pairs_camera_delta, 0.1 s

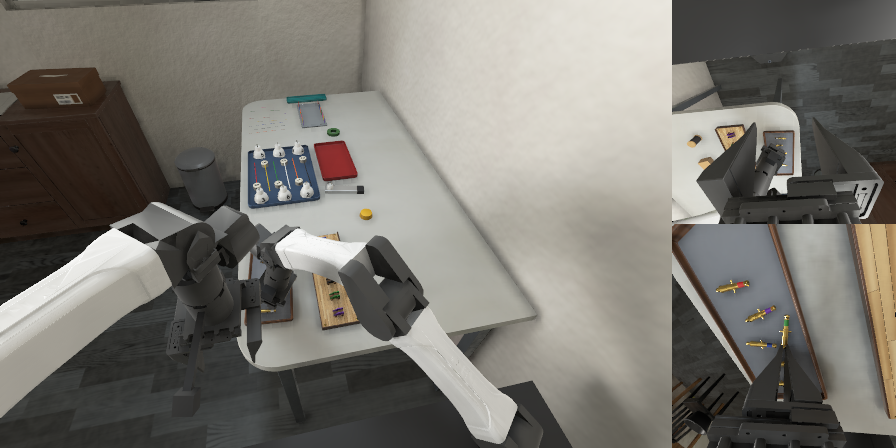R -151 166 831, -27 64 72, 91 42 -4, 4. L -168 213 484, -1 68 73, -98 13 -13, 75. Camera 728, 0 -70 -71

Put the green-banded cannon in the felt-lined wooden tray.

R: position x=-1 y=-1 z=+0 rotation rx=+0.2 ry=-0.2 rz=+0.1 grip=+10
